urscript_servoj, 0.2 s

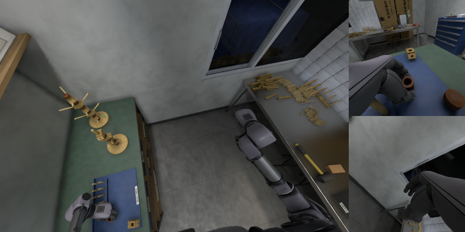R joints -20 40 130 0 -65 20, 418 -435 370, 19 -39 -90, 98 6 18, 43, tips 15 18 124, 23 76 125, 5 76 125, -11 40 66, -27 38 59. L joints -17 32 62 69 -89 -108, 53 440 29, -47 -1 -88, -1 100 0, 34, tips 15 -22 124, 23 -71 125, 5 -70 125, -11 -40 66, -27 -38 59. Torso joints 742. Base. Camera 221 -13 985, 43 -9 -90, -21 -98 0
servoj([-0.3468, 0.7017, 2.2691, 0.0045, -1.1373, 0.3520]) # right
rq_move(140) # right
set_thumb([0.015, 0.018, 0.124]) # right
set_index([0.023, 0.076, 0.125]) # right
set_middle([0.005, 0.076, 0.125]) # right
set_ring([-0.011, 0.040, 0.066]) # right
set_little([-0.027, 0.038, 0.059]) # right
servoj([-0.2936, 0.5669, 1.0895, 1.1977, -1.5516, -1.8919]) # left
rq_move(166) # left
set_thumb([0.015, -0.022, 0.124]) # left
set_index([0.023, -0.071, 0.125]) # left
set_middle([0.005, -0.070, 0.125]) # left
set_ring([-0.011, -0.040, 0.066]) # left
set_little([-0.027, -0.038, 0.059]) # left
set_torso([0.742])
set_base([0.000, 0.000, 0.0000])

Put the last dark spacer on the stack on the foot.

servoj([-0.3470, 0.7027, 2.2689, 0.0053, -1.1368, 0.3527]) # right
set_ring([-0.011, 0.041, 0.065]) # right
servoj([-0.2961, 0.5673, 1.0952, 1.1973, -1.5500, -1.8875]) # left
rq_move(183) # left
set_thumb([0.015, -0.024, 0.124]) # left
set_index([0.023, -0.067, 0.125]) # left
set_middle([0.005, -0.065, 0.125]) # left
set_base([0.000, 0.000, 0.0002])
